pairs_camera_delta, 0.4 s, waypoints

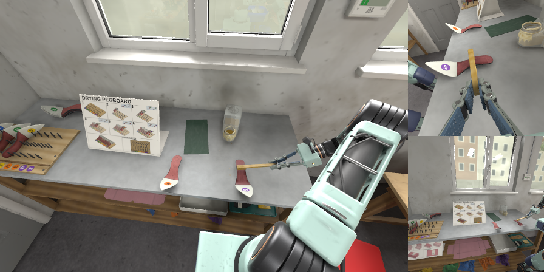R 334 137 796, -82 37 43, 0 -76 66, 13. Base. Head 6 49. Camera 764, 0 -66 -75

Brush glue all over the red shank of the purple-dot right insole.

position x=+2 y=+7 z=+2 rotation rx=+0.1 ry=-0.8 rz=+0.6 grip=-4 | base forward=+0 left=+0 turn_left=+0.0 | head pan=-0.2 tilt=-0.1
